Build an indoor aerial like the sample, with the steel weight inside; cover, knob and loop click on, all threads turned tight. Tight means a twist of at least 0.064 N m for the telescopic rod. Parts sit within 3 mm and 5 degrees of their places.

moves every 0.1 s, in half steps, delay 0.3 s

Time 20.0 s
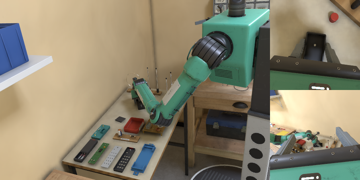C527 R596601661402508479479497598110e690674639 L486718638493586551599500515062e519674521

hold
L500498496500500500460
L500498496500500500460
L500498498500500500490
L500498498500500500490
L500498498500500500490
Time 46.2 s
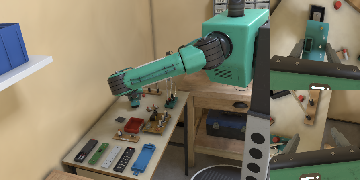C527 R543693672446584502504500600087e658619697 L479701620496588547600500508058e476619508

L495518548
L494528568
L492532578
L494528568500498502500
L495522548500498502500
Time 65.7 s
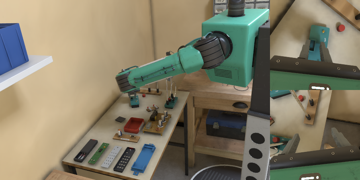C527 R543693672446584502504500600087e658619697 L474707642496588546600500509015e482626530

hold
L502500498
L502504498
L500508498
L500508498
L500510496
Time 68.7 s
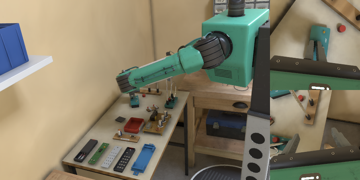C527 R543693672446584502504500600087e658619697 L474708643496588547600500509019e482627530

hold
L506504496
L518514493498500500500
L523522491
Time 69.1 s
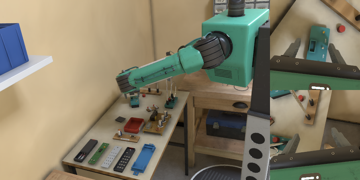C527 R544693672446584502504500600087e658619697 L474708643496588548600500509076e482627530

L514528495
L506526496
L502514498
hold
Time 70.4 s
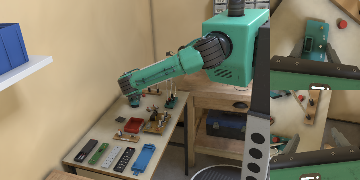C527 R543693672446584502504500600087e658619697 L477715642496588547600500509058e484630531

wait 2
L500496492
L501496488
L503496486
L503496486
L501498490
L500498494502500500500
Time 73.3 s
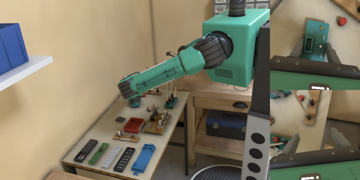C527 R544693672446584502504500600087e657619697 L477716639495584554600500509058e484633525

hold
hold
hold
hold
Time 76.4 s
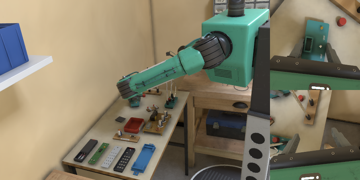C527 R543693672446584502504500600087e658619697 L477714639495584553600501509058e483632524

L502494496
L500492496
L500492498
hold
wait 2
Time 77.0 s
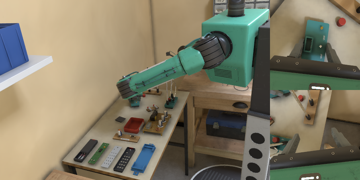C527 R543693672446584502504500600087e658619697 L477714639495584553600501509058e483632524

L500504498
L502510496500500500512
L502506496
hold
hold
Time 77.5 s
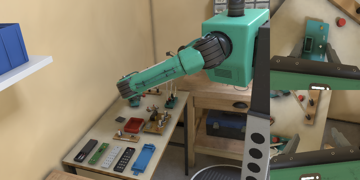C527 R543693672446584502504500600087e658619697 L477714639495584553600501509058e483632524

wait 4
L502500496
hold
L500500498
hold
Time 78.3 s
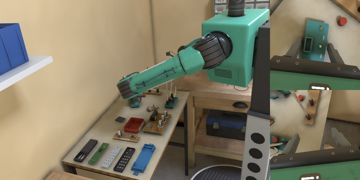C527 R543693672446584502504500600087e658619697 L477715639495584553600501509070e483633524

L502498498
L502494498
L502470498
L506442502500498500490
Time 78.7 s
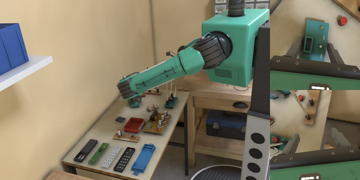C527 R543693672446584502504500600087e658619697 L477716639495585553600501509070e484633524

L523428515496486498500
L546428533492474498480e500474542
L567454550492464498500e516490571
L575486558492458498493
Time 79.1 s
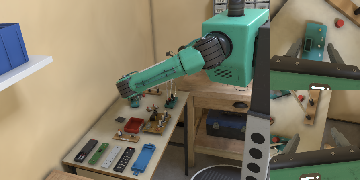C527 R543693672446584502504500600087e658619697 L478710640494584553600501510064e482630523

L568502548494464498500
L548502533496474500500
L523500513498486500500
hold
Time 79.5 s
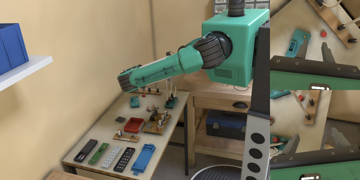C527 R544693672446584502504500600087e658619697 L488700648486587547595500530037e485628536

hold
hold
L496520508
L491542518
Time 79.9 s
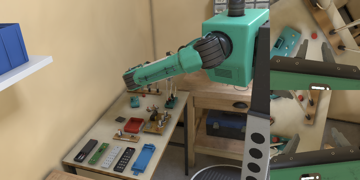C527 R544693672446584502504500600087e657619697 L497701654479589541589500546037e489631543

L489554521
L489554521
L489546517
R500498496 L491534514
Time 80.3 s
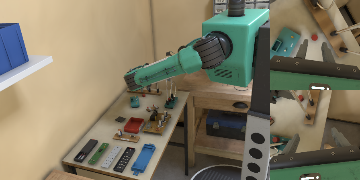C527 R544693672446584502504500600087e658619697 L496706656479589541589500545037e491633545

L496518508
hold
hold
L502498496502498500463
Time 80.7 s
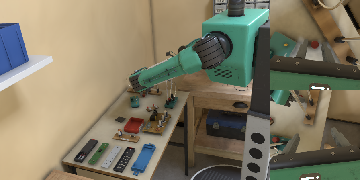C527 R544693672446584502504500600087e658619697 L493716661479589541589500545037e497638550

hold
L500498498500500500500
L500496498
hold
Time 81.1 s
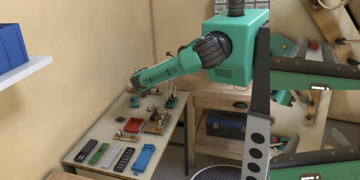C527 R544693672446584502504500600087e657619697 L493717661479588542589500546036e498638551

hold
hold
L500474496
L498446494500498500500
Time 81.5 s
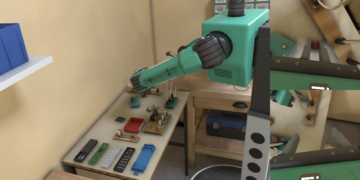C527 R544693672446584502504500600087e658619697 L493717661479588542589500546020e498638551

L491424485498488500500e474462493
L480420469496472498500e471460486
L465442444496446496500e475478477
L452476421496426498500e486500471
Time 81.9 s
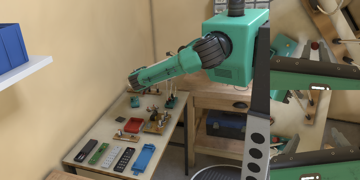C527 R543693672446584502504500600087e657619697 L493710661478588541588500547020e496636550

L450500419500424502500e493512474
L456514430502432504500
L471528450502454504500
L485534473500476502500
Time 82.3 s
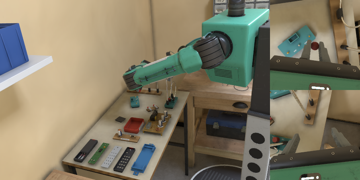C527 R543693672446584502504500600087e658619697 L485700648465590527560500580020e490631544

L495522490500490502500
L500506496
hold
hold
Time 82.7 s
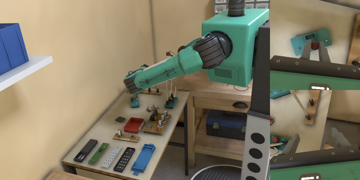C527 R544693672446584502504500600087e658619697 L479706639456589516534500594020e490635541

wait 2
L500500496
L502504496
L502508494
L502508496502500498500
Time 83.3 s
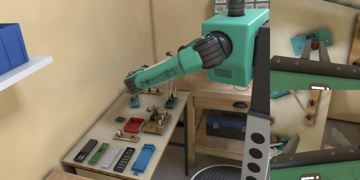C527 R544693672446584502504500600087e658619697 L479706639456588516534500594020e491635541

L500508496
L500508496
L502510496
L502510498
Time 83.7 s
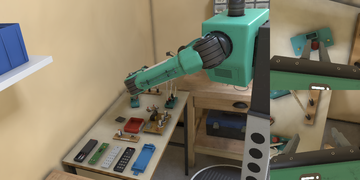C527 R544693672446584502504500600087e658619697 L479707639456588516534500594020e491636541

L500510498
L500508498
L500508496
L500510496
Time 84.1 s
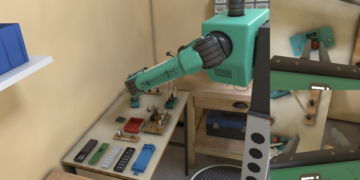C527 R544693672446584502504500600087e658619697 L479710638457589516534499594020e492637541

L500512496
L500516496
L500520496
L500522498
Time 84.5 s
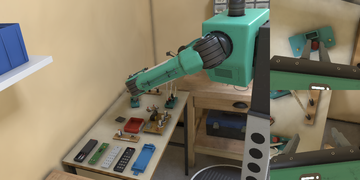C527 R544693672446584502504500600087e657619697 L479711639456588517534499594020e492638541

L500526498
L500530498
L500500498
hold
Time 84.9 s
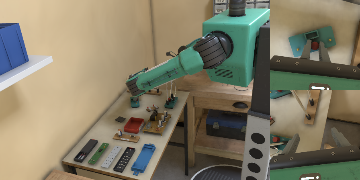C527 R544693672446584502504500600087e657619697 L479711638455588517533499594021e492638541

L500498498500500500500
hold
L500498496
hold
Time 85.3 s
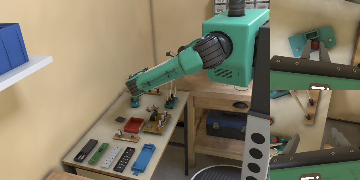C527 R543694672446584502504500600087e657619697 L479712639456589516533499594021e492638541

L502496496500500498500
L502494496
L500492496
hold
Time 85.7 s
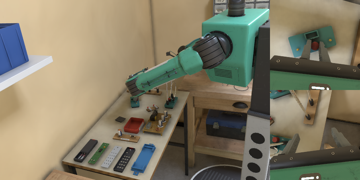C527 R544693672446584502504500600087e658619697 L479712639456588516534499594021e492638541

hold
hold
L502498498
L502498498500500500510
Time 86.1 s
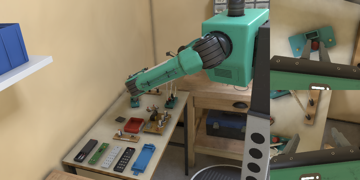C527 R543693672446584502504500600087e658619697 L479711638457589516534499594021e492638540

L500498498500500500508
hold
hold
hold
hold
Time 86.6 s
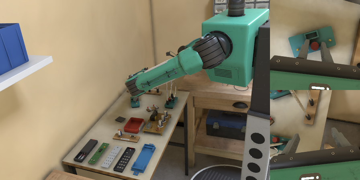C527 R544693672446584502504500600087e658619697 L479711639457589516534499594031e492638541

R484492507512482497497 L502472496
R467486518526462491490 L501446490
R450478527537442488500 L490440463500504502500
R438474533541428484494 L482448433500510502500
R432472534545420482500 L475464407502512502500
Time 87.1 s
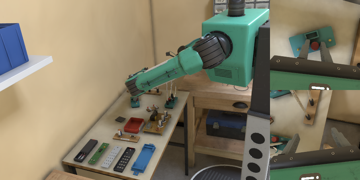C527 R543693672446584502503499600087e656619698 L479711638457589516534499594029e491637540

R432470532545416482493e408454501 L474482392502512502500
R432470530543416482500 L474492388502514502500
R430470526541414482494 L476492389502514502500e478476387
R429472518537412482500 L476494389502514504500e486474387
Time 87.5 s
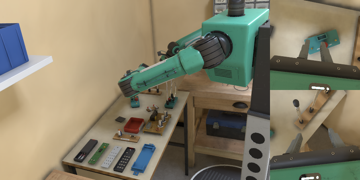C527 R529688680455589502450472582071e640611699 L476698626456588519539499592029e483632526

R427470512535412482493 L474492392502514504500e494472388
R428470504533412482500 L474494390500514502500e500466386
R428470498529410482493 L474492390502512504500
R426470492527410481500 L475492397502512504500
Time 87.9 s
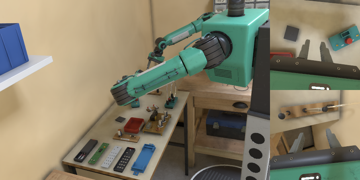C527 R514682686465594503409466524058e621602697 L470696602456586525549499587029e479627500

R425470488525408481494 L477492405502512504500
R427470486521412483500 L482494427502510504500
R433474486517418485500 L489496449500506502500
R448480491513434487500 L495496474
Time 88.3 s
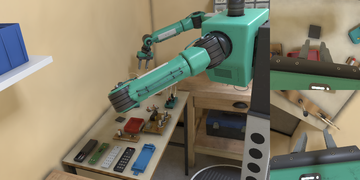C527 R497677686476597504413481455044e600598689 L465695578457585531557500582029e480620474

R466484494511452491500
R484490497506474496500
R498496500502492500497
hold
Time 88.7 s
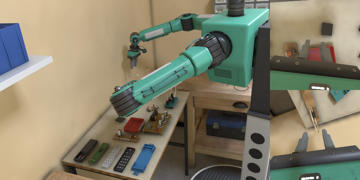C527 R482671683486599504453497412038e581597676 L461695566457584533561500579029e484615462

hold
hold
hold
hold
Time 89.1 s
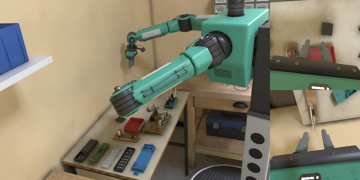C527 R479670683487599505464500407035e578597673 L462694566457584533561500579029e484615462

hold
R506498502 L504498502
hold
R506498500 L504498502
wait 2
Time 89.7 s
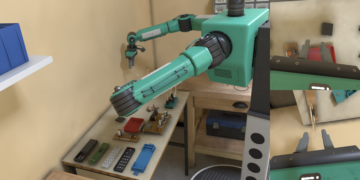C527 R480670683487599505464500407035e578597673 L462694566457584533561500579029e484616462

R504518502500502500491
R506540504500504500485
R506550504
R506548502500502500500
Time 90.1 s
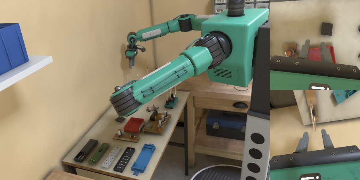C527 R480671683487599505464500407035e579597673 L462695567457584533561500579029e484616462

R506546500
R504536500
R504518500
R504502500
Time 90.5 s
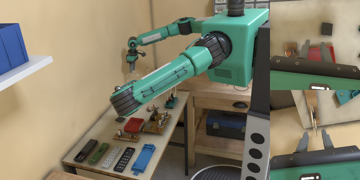C527 R480681684488599505462500408035e578603671 L462695567457584533561500579029e484616462

hold
R504498500500502500479
hold
hold
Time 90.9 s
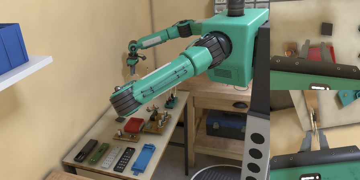C527 R481686684488599505461500408020e577606670 L462695567457584533561500579029e484616462

hold
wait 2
R504474498
R504450496500502500500
R503432478500514500500
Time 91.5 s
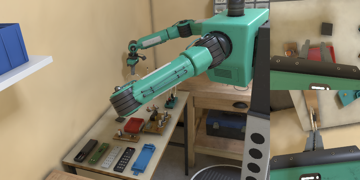C527 R481686684488599506461500408003e577606670 L462695567457584533561500579029e484616462

R503432452498532500500
R498454420498554498500
R496482392498572498500
R494498380498580498500
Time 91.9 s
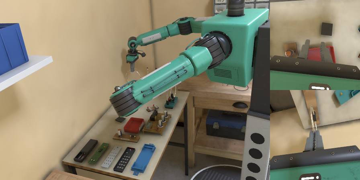C527 R480677682488599506456500410003e578601672 L462695567457584533561500579029e484616462

R496498382500582500500
R498504390500576502500
R497512406502566502500
R499524436502546502500
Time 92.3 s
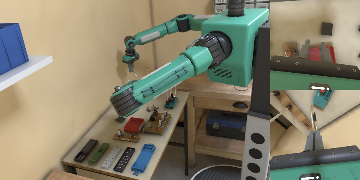C527 R479671664493599509424501435003e573596667 L462695567457584533561500579029e484616462

R500530464500526502500
R503522486498512500500
hold
hold
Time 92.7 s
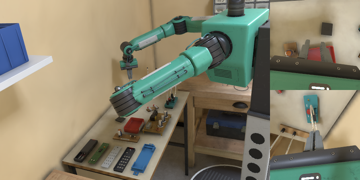C527 R478674642499599513402501482003e566597658 L462695567457584533561500579029e484616462

hold
hold
hold
R502500500502502502500
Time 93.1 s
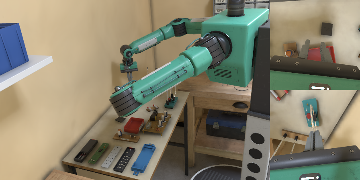C527 R478678639500599513400501490003e565599656 L462695567457584533561500579029e484616462

R500504500
R500506500502502500500
R500508500502504500500
R500508500
R502508500
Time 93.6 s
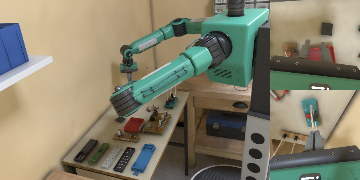C527 R477678639499599514400500491003e565599656 L462695567457584533561500579029e484616462

R504508500
R504508500
R504508500
R502508500
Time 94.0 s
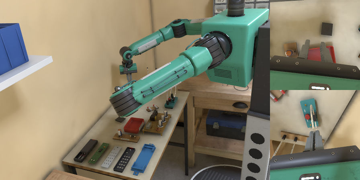C527 R476680639500599515400501493003e564600654 L462695567457584533561500579029e484616462

R502506500
R504506500
R504508500
R504512500
